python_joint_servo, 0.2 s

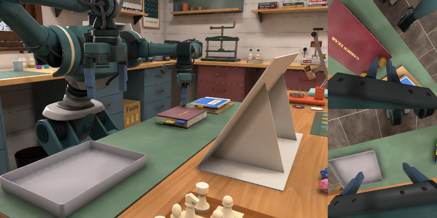R joints -23 126 26 109 121 -79 31, 402 -338 169, 0 0 -100, 0 100 0, 110. L joints 90 36 -89 113 90 -91 110, 402 111 56, 1 0 -100, -55 84 0, 23. Torso joints 263. Base. Camera 890 -880 291, -49 84 -23, 86 51 1
right.servo_j([-0.394, 2.193, 0.452, 1.901, 2.109, -1.377, 0.540])
right.gripper.move(0.110)
left.servo_j([1.573, 0.636, -1.555, 1.973, 1.572, -1.589, 1.917])
left.gripper.move(0.023)
torso.move(0.263)
base.move(0.000, 0.000, 0.000)

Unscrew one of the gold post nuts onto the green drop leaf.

right.servo_j([-0.390, 2.194, 0.453, 1.899, 2.113, -1.383, 0.539])
left.servo_j([1.586, 0.634, -1.563, 1.971, 1.583, -1.587, 2.432])
left.gripper.move(0.019)
torso.move(0.260)
